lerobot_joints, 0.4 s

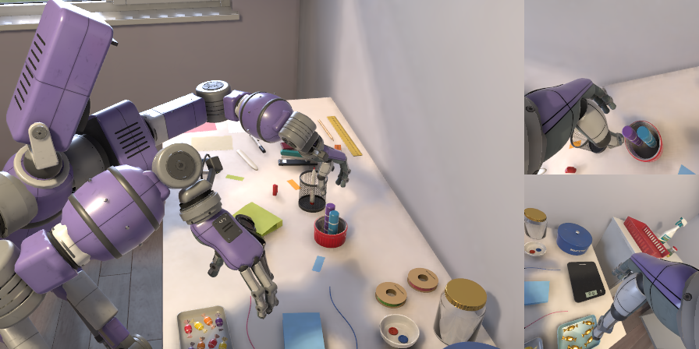R joints 138 15 -73 82 -114 96 -117, 604 13 313, 0 0 -100, 100 0 0, 96, tips 15 -12 123, 21 106 124, 4 106 125, -13 107 122. L joints -26 94 64 100 54 -90 89, 473 563 156, 6 2 -100, -24 -97 -3, 48, tips 15 -15 124, 24 -79 125, 7 -79 125, -10 -40 66. Torso joints 291. Camera 988 -462 913, -49 68 -54, 81 59 0
{"right_j1.pos": 138.4, "right_j2.pos": 14.8, "right_j3.pos": -73.4, "right_j4.pos": 82.2, "right_j5.pos": -114.0, "right_j6.pos": 96.3, "right_j7.pos": -117.3, "right_grip.pos": 100, "right_thumb_x.pos": 14.9, "right_thumb_y.pos": -12.0, "right_thumb_z.pos": 123.1, "right_index_x.pos": 21.1, "right_index_y.pos": 105.6, "right_index_z.pos": 124.2, "right_middle_x.pos": 3.9, "right_middle_y.pos": 106.3, "right_middle_z.pos": 125.3, "right_ring_x.pos": -12.6, "right_ring_y.pos": 106.7, "right_ring_z.pos": 121.6, "left_j1.pos": -25.7, "left_j2.pos": 93.7, "left_j3.pos": 64.2, "left_j4.pos": 100.3, "left_j5.pos": 53.7, "left_j6.pos": -89.8, "left_j7.pos": 89.5, "left_grip.pos": 50, "left_thumb_x.pos": 14.5, "left_thumb_y.pos": -15.4, "left_thumb_z.pos": 124.2, "left_index_x.pos": 23.8, "left_index_y.pos": -78.8, "left_index_z.pos": 125.4, "left_middle_x.pos": 6.5, "left_middle_y.pos": -78.6, "left_middle_z.pos": 124.9, "left_ring_x.pos": -9.9, "left_ring_y.pos": -40.4, "left_ring_z.pos": 66.0, "t1.pos": 291.3}

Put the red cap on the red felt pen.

{"right_j1.pos": 138.4, "right_j2.pos": 14.8, "right_j3.pos": -73.4, "right_j4.pos": 82.2, "right_j5.pos": -114.0, "right_j6.pos": 96.3, "right_j7.pos": -117.2, "right_grip.pos": 100, "right_thumb_x.pos": 14.9, "right_thumb_y.pos": -12.0, "right_thumb_z.pos": 123.1, "right_index_x.pos": 21.1, "right_index_y.pos": 105.6, "right_index_z.pos": 124.3, "right_middle_x.pos": 3.9, "right_middle_y.pos": 106.3, "right_middle_z.pos": 125.3, "right_ring_x.pos": -12.6, "right_ring_y.pos": 106.7, "right_ring_z.pos": 121.6, "left_j1.pos": -22.8, "left_j2.pos": 88.9, "left_j3.pos": 64.6, "left_j4.pos": 103.6, "left_j5.pos": 52.7, "left_j6.pos": -102.9, "left_j7.pos": 99.4, "left_grip.pos": 50, "left_thumb_x.pos": 14.6, "left_thumb_y.pos": -15.2, "left_thumb_z.pos": 124.2, "left_index_x.pos": 23.7, "left_index_y.pos": -78.9, "left_index_z.pos": 125.4, "left_middle_x.pos": 6.5, "left_middle_y.pos": -78.6, "left_middle_z.pos": 124.9, "left_ring_x.pos": -9.9, "left_ring_y.pos": -39.9, "left_ring_z.pos": 65.5, "t1.pos": 291.2}
